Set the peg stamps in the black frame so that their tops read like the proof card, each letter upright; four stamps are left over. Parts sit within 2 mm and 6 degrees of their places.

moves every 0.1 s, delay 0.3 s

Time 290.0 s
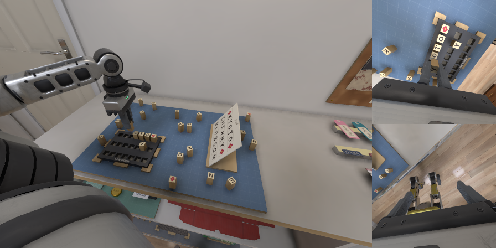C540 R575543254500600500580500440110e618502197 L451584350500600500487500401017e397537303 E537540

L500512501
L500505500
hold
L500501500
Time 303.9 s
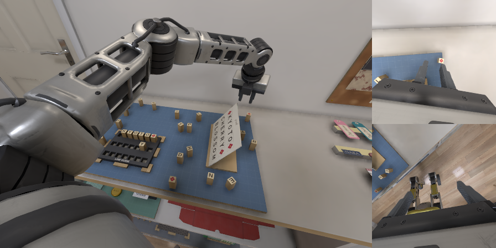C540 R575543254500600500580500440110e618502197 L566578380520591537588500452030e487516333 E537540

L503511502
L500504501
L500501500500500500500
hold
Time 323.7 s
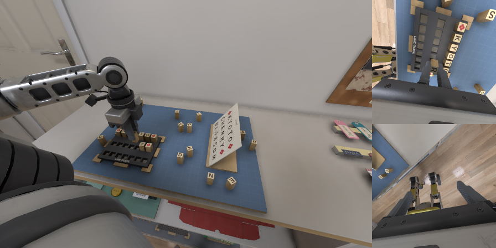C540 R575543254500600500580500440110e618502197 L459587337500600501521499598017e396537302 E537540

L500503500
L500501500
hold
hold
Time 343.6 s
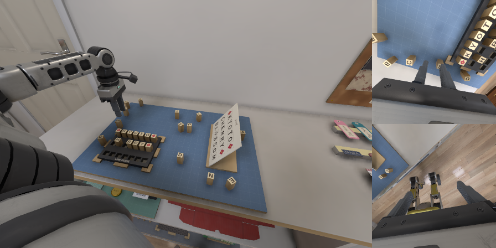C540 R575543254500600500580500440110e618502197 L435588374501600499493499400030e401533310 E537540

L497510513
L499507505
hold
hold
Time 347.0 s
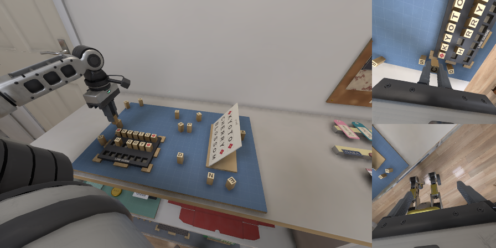C540 R575543254500600500580500440110e618502197 L434584356500600501481501402017e394541297 E537540

L501516491
L500520498
L500516500
L500508500
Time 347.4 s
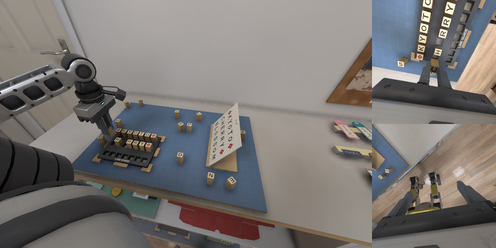C540 R575543253500600500580500439110e618502197 L435585344500600501479500402017e390543287 E537540

L500503500
hold
hold
hold
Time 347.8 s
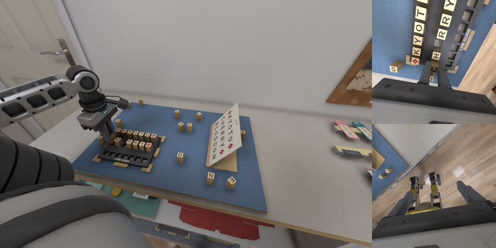C540 R575543254500600500580500440110e618502197 L435592342500600500479500402017e390543286 E537540

L500501501
L500503501
L500506500
L500508500
L500509500
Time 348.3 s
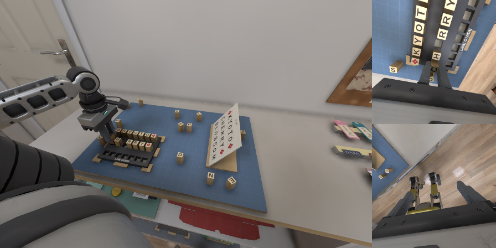C540 R575543254500600500580500440110e618502197 L435593342500600500479500402017e390543286 E537540

L500509500
L500506500
hold
hold
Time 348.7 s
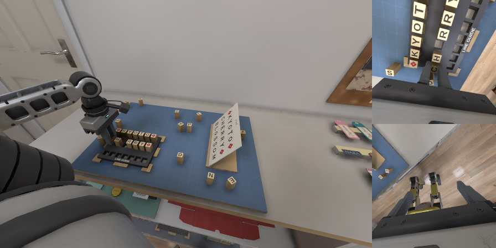C540 R575543254500600500580500440110e618502197 L435596342500600500479500402017e390542286 E537540

L500501500500500500513
hold
L500500500
hold
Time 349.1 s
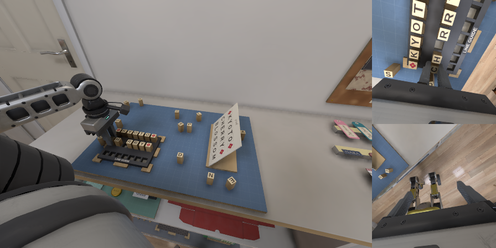C540 R575543254500600500580500440110e618502197 L435598342500600500479500402019e390542286 E537540

L500497500
L500492500e501504500
L500486500
L500480500
L504480499500503500500
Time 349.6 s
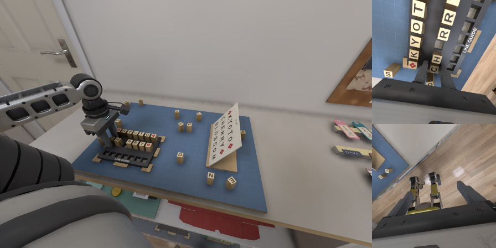C540 R575543254500600500580500440110e618502197 L435597342500600500479500402030e390542286 E537540

L511484496500508500500
L521490491500515501500
L533496486500523502500
L543500483501530502500e507492523
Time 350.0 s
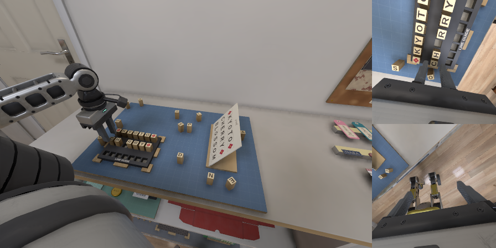C540 R575543254500600500580500440110e618502197 L436590342500600500477500403030e390543286 E537540

L551501480501536502500e512489532
L555500478502539502500e519483540
L556500478502539501500e526478545
L556500478502539501500
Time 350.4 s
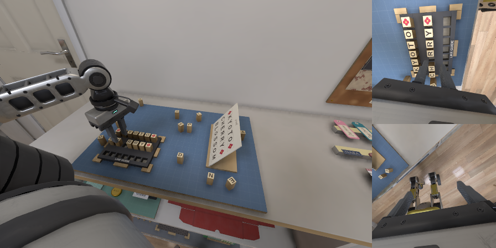C540 R575543253500600500580500439110e618502197 L449587337498600502446500416030e392540294 E537540

L557500477502539501500
L557500477502539500500
L558500478502539499500e558476541
L558500478502540499500e565477534
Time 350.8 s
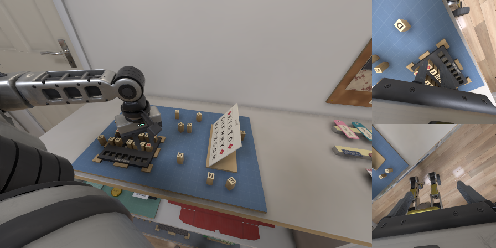C540 R575543254500600500580500440110e618502197 L474587327497600507408500460030e404531313 E537540

L558500478503540499500e567482527
L559500477502539498500e566487519
L559500477502539497500e564490511
L555500478502536497500
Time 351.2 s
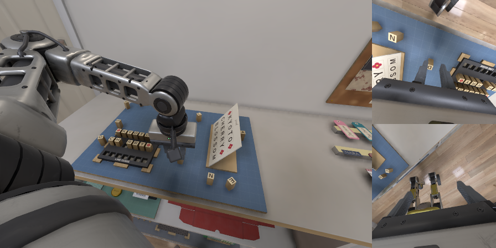C540 R575543253500600500580500440110e618502197 L499588317501599511402499520030e430520332 E537540

L549499481501532498500
L538502486501525498500
L525507491500516498500
L514508495500509498500
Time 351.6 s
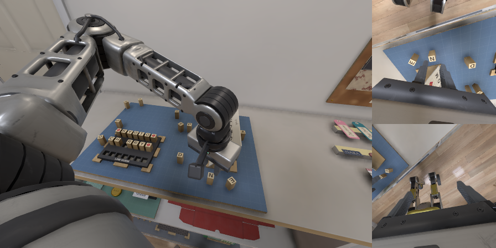C540 R575543254500600500580500440110e618502197 L523588307510599511429499570030e458515338 E537540

L506505499
L501503500
hold
hold
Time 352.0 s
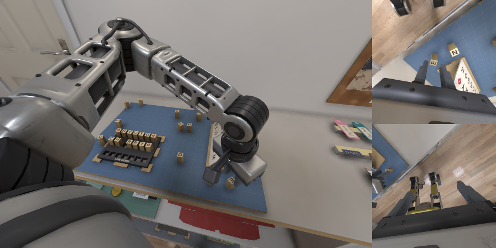C540 R575543254500600500580500440110e618501197 L535590302514599508451500587030e470517337 E537540

hold
L500505501
L500511501
L500514501
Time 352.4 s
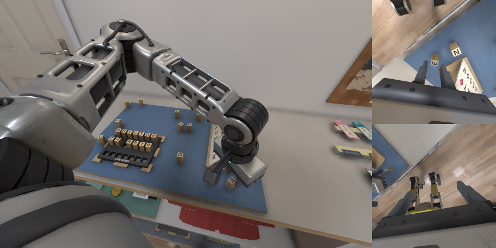C540 R575543254500600500580500440110e618502197 L535591302515599508452500588030e470517337 E537540

L500513500
L500510500
L500505501500500500470
L500502500
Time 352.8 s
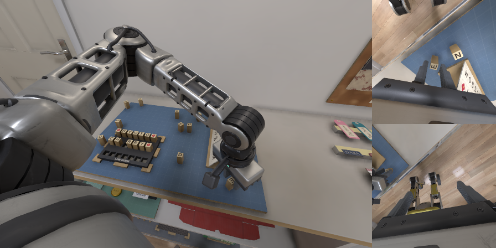C540 R575543254500600500580500440110e618502197 L535595302515599508452500587030e471520338 E537540

hold
hold
L500499500
L500493500
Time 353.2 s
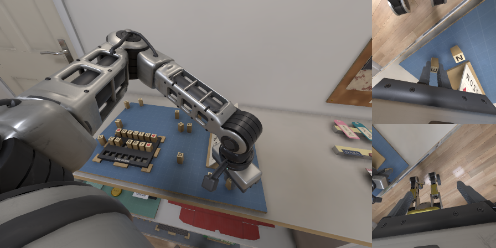C540 R575543254500600500580500440110e618502197 L535597302515599508451500587017e471521338 E537540

L500484500
L500476500e496483498
L499472500500499500500
L494477503500495500500
L486486507500489501500
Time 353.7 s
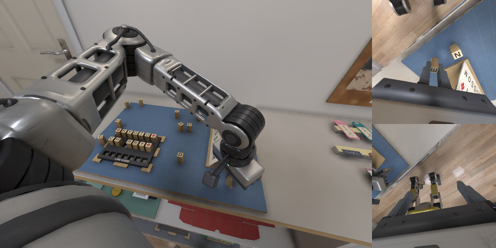C540 R575543254500600500580500440110e618502197 L535593302515599508451500587017e470520338 E537540

L476493512500481500500
L466498515500473500500
L457500519500466500500
L452500522500462501500
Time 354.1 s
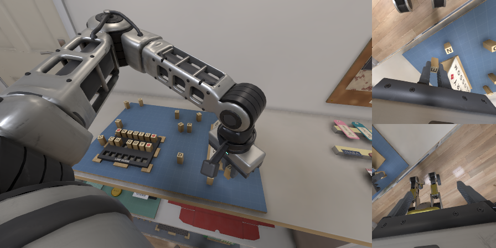C540 R575543253500600500580500440110e618502197 L531584304514599510441500581017e466514337 E537540

L450501522500461501500e450504491
L449501522500461501500
L449500522500461501500
L449500522500461501500
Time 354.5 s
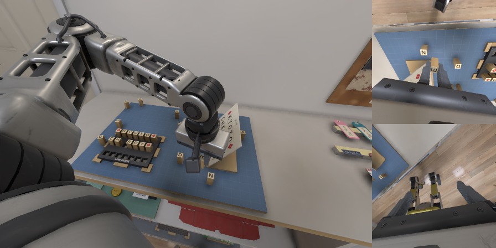C540 R575543254500600500580500440110e618502197 L514584312508599515412500547017e447515336 E537540

L449500521500461501500
L449500521500460501500
L449500522500460501500
L449500522501461501500
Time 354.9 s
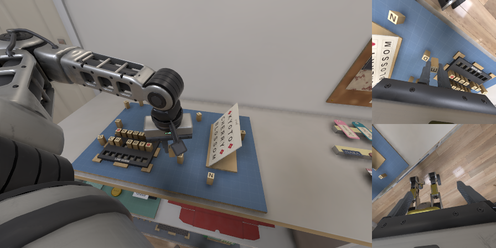C540 R575543254500600500580500440110e618502197 L489584322497599516402500482017e423521329 E537540

L450500521501461501500
L451500520500461500500
L456500519500465500500e482516472
L463501516500472501500e490513481
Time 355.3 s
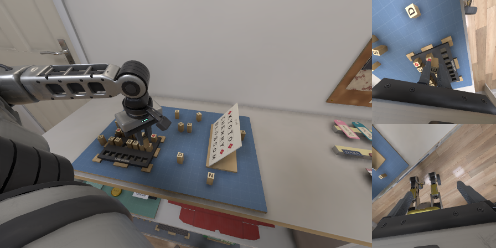C540 R575543254500600500580500440110e618502197 L467584331488599512429500429017e404530314 E537540

L474505511500480501500
L484510506500488501500
L492516503500494501500
L498520502
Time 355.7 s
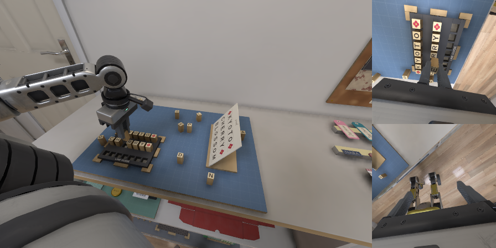C540 R575543254500600500580500440110e618502197 L451584338485599505467500405017e396538301 E537540

L500515501
L501508500
hold
L500501500
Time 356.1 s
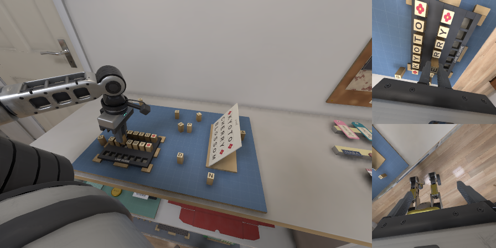C540 R575543253500600500580500440110e618502197 L446592340483598503479499402017e395538299 E537540

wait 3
L501501500
L501502500
L501505500
L500508500
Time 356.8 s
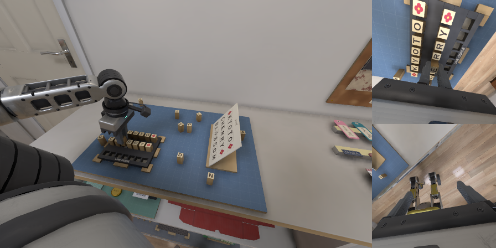C540 R575543254500600500580500440110e618502197 L446593340483598503479500402017e395538299 E537540

L500509500
L500510500
hold
L500502500
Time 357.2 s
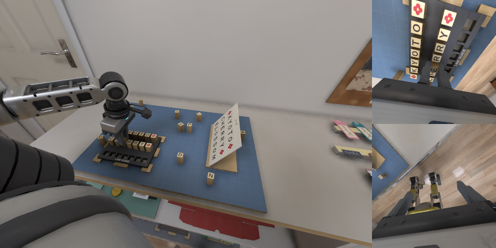C540 R575543254500600500580500440110e618502197 L447595340483598503479500402017e395538300 E537540

hold
hold
L500501500500500499513
hold
hold
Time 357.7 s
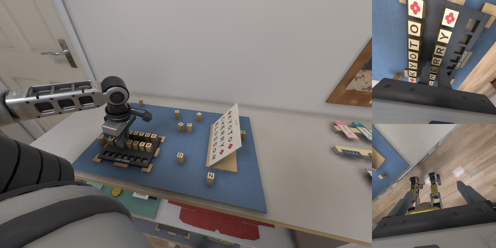C540 R575543254500600500580500440110e618502197 L447598340483598503479500402017e395537300 E537540

hold
L500497500
L500492500
L500486500
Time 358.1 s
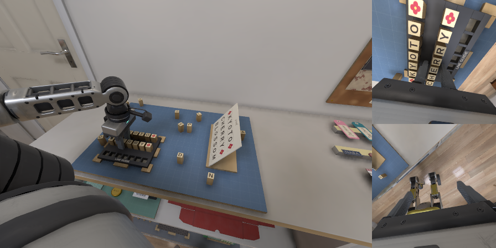C540 R575543253500600500580500440110e618502197 L447598340484599503479500402030e395538299 E537540

L500480500e500504499
L501480504500499500500
L500484510500496498500
L500491520499492495500
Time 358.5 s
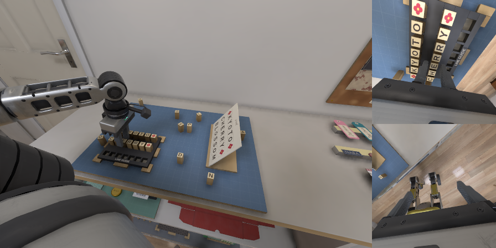C540 R575543254500600500580500440110e618502197 L446594340484599503479500402030e395538299 E537540

L499497531499489492500
L499500541499486490500
L500500549500483489500
L500501553501481488500
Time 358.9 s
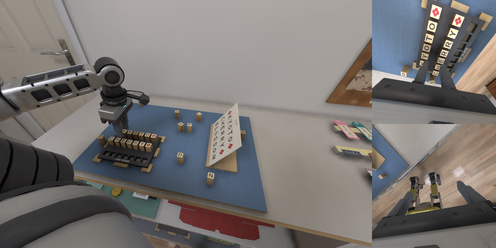C540 R575543254500600500580500440110e618502197 L447587346489599501487500401030e395538301 E537540

L499501555502481487500
L499500555503481487500
L499500555504481487500
L499500556504482488500
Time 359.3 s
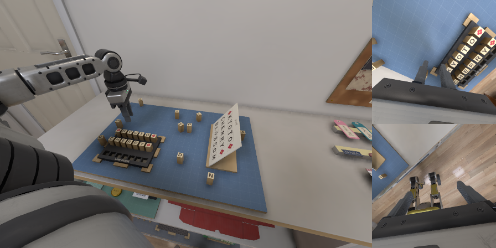C540 R575543254500600500580500440110e618502197 L446587365504600500510500400030e400534308 E537540

L498500556505484490500
L498501552504488493500e533489527
L497501545503492496500
L498502535503495498500
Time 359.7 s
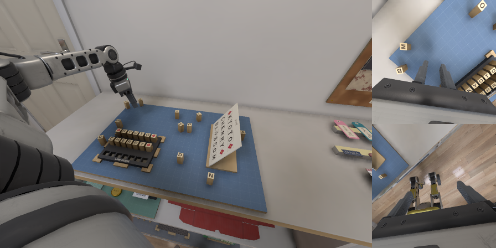C540 R575543253500600500580500440110e618502197 L446587392524597509540499408030e408529318 E537540

L499508523
L500509513
L500507505
hold
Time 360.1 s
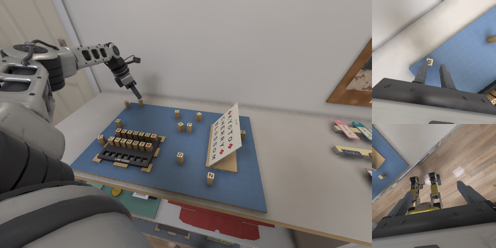C540 R575543254500600500580500440110e618502197 L445588410528595516550500413030e423526329 E537540

hold
hold
L499507500
L499513500
L500515500
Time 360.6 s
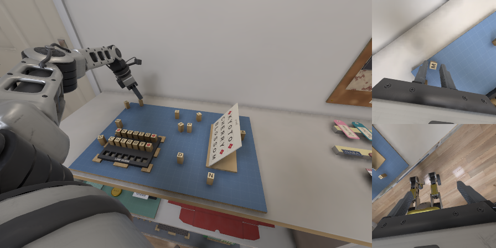C540 R575543254500600500580500440110e618502197 L445590412528595516550500413030e428528332 E537540

L500513500
L500509500
L500506500500500500470
hold
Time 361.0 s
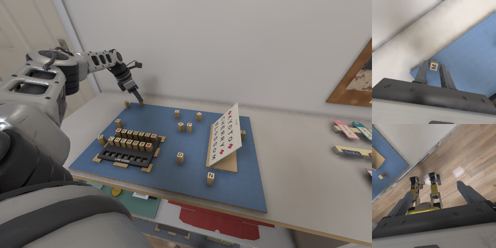C540 R575543254500600500580500440110e618502197 L445595412528595516550500413030e429530332 E537540

hold
hold
L500499500
L500493500
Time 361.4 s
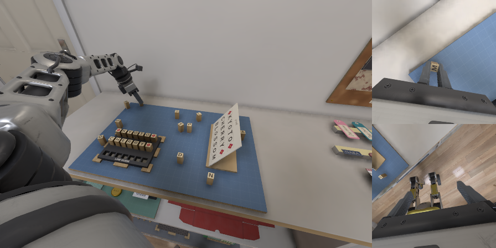C540 R575543254500600500580500440110e618502197 L444597412528595517550500413017e429531332 E537540

L500484500
L500476500
L500472499500501500500
L502477492500502500500
L505486484500505500500e480489489
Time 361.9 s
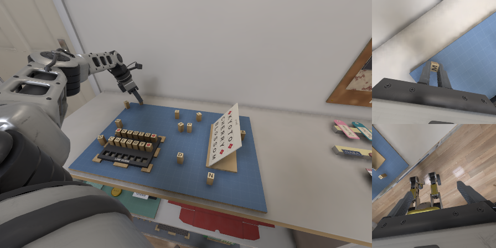C540 R575543253500600500580500440110e618502197 L445594412528595516550500413017e428530332 E537540

L508494472500508500500
L511498460499511500500
L513500450499513500500
L515500445499515499500
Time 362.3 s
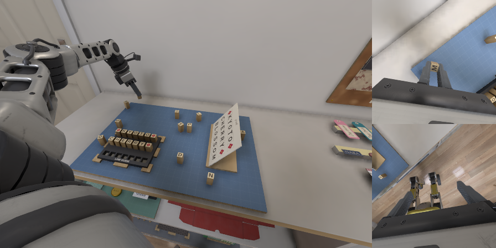C540 R575543254500600500580500440110e618502197 L445585410528595516548501412017e423525329 E537540

L516500442499516499500
L516499441499517500500
L516500441500517500500
L515500442500516500500
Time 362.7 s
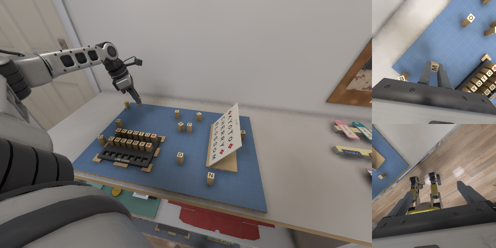C540 R575543254500600500580500440110e618502197 L451584388531595510529500404017e407529316 E537540

L515500442499516500500e487517476
L515500441498516500500
L515500442499515500500
L515501443499513500500
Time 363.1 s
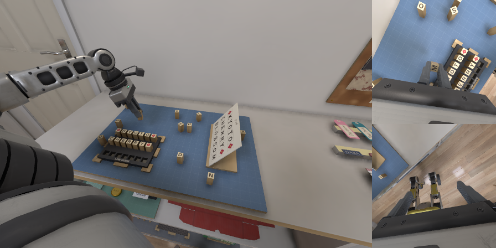C540 R575543254500600500580500440110e618502197 L458584363532595503505501400017e397536304 E537540

L513500449499509500500e494510482
L510501457499505500500e497510485
L507505470
L505510482499501500500
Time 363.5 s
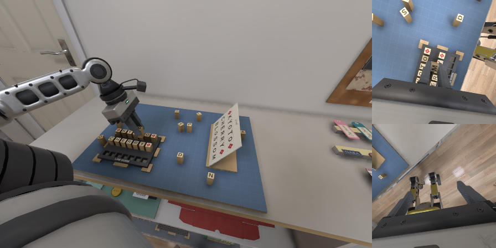C540 R575543254500600500580500440110e618502197 L465584338532595496483501401017e393542294 E537540

L502517491
L500520497
L500515500
L500508501
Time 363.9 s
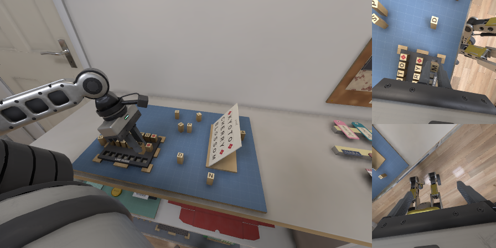C540 R575543254500600500580500440110e618502197 L468585325532595494479501402017e391545288 E537540

L500504501
hold
hold
hold
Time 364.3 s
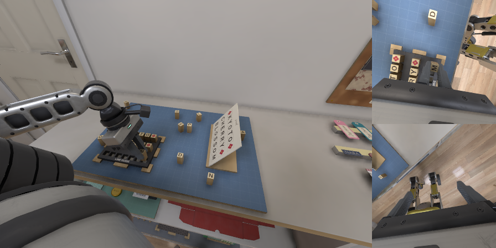C540 R575543253500600500580500440110e618502197 L469592323532595493479500402017e391545287 E537540

L499501500
L499503500
L499506500
L500508500
L500509500e500503499
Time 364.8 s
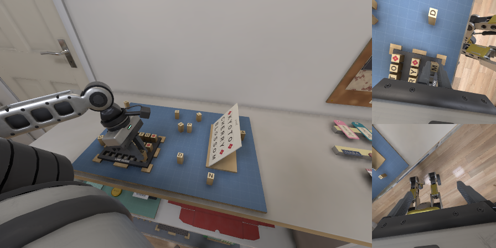C540 R575543254500600500580500440110e618502197 L468593323532595493479500402017e391545287 E537540

L500509500
L500506500
hold
hold
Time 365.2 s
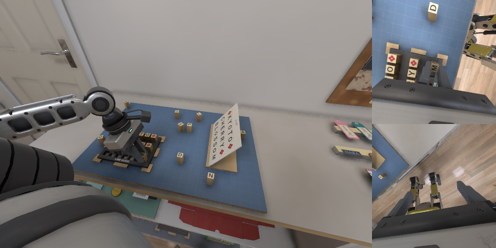C540 R575543254500600500580500440110e618502197 L468597323532595493479500402017e391545287 E537540

L500501500499500500513
hold
hold
hold
hold
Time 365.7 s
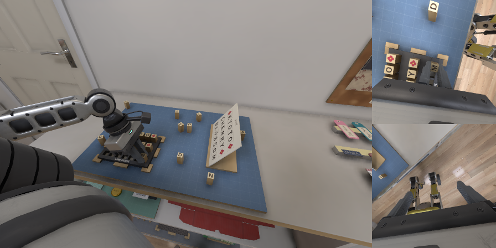C540 R575543254500600500580500440110e618502197 L468598323532595493479500402017e391545287 E537540

L500495500
L500489500
L500482500
L499479500501501500500
